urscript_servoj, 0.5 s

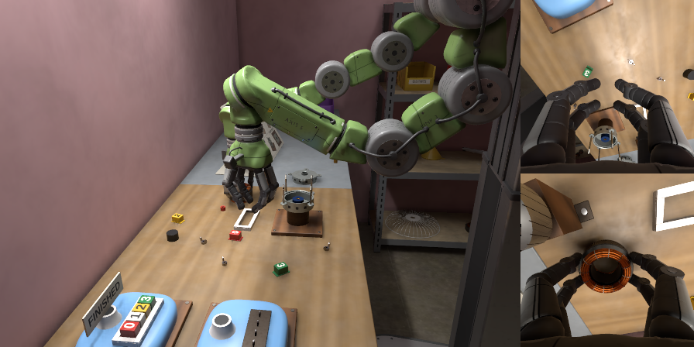R joints -8 41 12 24 152 93 77, 632 -118 35, -1 0 -100, 12 99 0, 64, tips 19 -42 146, 18 38 146, -18 38 146, -18 -41 146. L joints 5 -10 49 80 105 165 -94, 471 232 175, 0 0 -100, 97 -24 0, 20, tips 18 18 147, 18 -18 146, -18 -18 146, -18 18 146. Torso joints 803. Base. Camera 214 987 563, 28 -89 -37, -96 -28 -4
servoj([-0.1429, 0.7179, 0.2081, 0.4252, 2.6599, 1.6204, 1.3513]) # right
rq_move(125) # right
set_thumb([0.019, -0.042, 0.146]) # right
set_index([0.018, 0.038, 0.146]) # right
set_middle([-0.018, 0.038, 0.146]) # right
set_ring([-0.018, -0.041, 0.146]) # right
servoj([0.0871, -0.1766, 0.8519, 1.3910, 1.8279, 2.8782, -1.6399]) # left
rq_move(215) # left
set_thumb([0.018, 0.018, 0.147]) # left
set_index([0.018, -0.018, 0.146]) # left
set_middle([-0.018, -0.018, 0.146]) # left
set_ring([-0.018, 0.018, 0.146]) # left
set_torso([0.803])
set_base([0.000, 0.000, 0.0000])

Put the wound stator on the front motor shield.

servoj([-0.1424, 0.5936, 0.3922, 0.4994, 2.5835, 1.7971, 1.2744]) # right
rq_move(156) # right
set_thumb([0.019, -0.012, 0.139]) # right
set_index([0.018, -0.010, 0.127]) # right
set_middle([-0.018, -0.010, 0.127]) # right
set_ring([-0.018, 0.010, 0.127]) # right
servoj([0.0877, -0.1820, 0.8551, 1.3943, 1.8273, 2.8791, -1.6412]) # left
rq_move(216) # left
set_index([0.018, -0.017, 0.146]) # left
set_middle([-0.018, -0.019, 0.146]) # left
set_base([0.000, 0.000, 0.0002])
